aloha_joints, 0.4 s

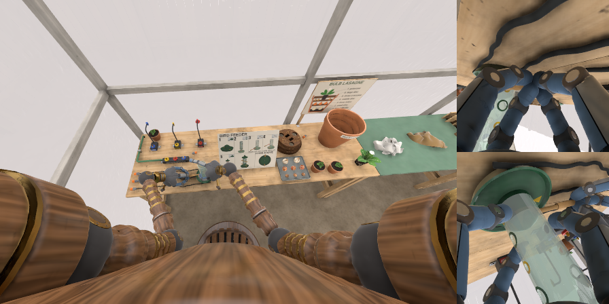R joints 79 -1 -111 85 28 -51 -46, 535 186 80, 27 63 -73, 29 67 68, 152, tips 0 -50 179, 37 5 184, 0 121 173, -34 5 184. L joints 56 -5 -18 84 42 -86 -131, 513 316 41, 37 -58 -72, 8 80 -60, 0, tips 0 13 178, 15 1 179, 1 -2 170, -14 1 179. Torso joints 632. Base. Camera 99 4 1062, 52 2 -85, 3 -100 0
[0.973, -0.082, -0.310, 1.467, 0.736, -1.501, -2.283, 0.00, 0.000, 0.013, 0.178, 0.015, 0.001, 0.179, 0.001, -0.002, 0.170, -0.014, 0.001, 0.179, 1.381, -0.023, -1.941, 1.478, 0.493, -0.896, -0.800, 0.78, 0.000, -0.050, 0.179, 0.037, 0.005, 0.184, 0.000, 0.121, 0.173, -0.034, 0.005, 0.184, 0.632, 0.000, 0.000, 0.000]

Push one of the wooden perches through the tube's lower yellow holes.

[0.958, -0.094, -0.323, 1.477, 0.736, -1.485, -2.263, 0.03, 0.000, 0.012, 0.177, 0.010, -0.001, 0.177, 0.001, -0.014, 0.177, -0.011, 0.000, 0.177, 1.396, -0.047, -1.930, 1.448, 0.475, -0.905, -0.829, 0.70, 0.000, -0.048, 0.179, 0.021, 0.000, 0.179, 0.000, 0.107, 0.180, -0.019, 0.000, 0.178, 0.631, 0.000, 0.000, 0.000]
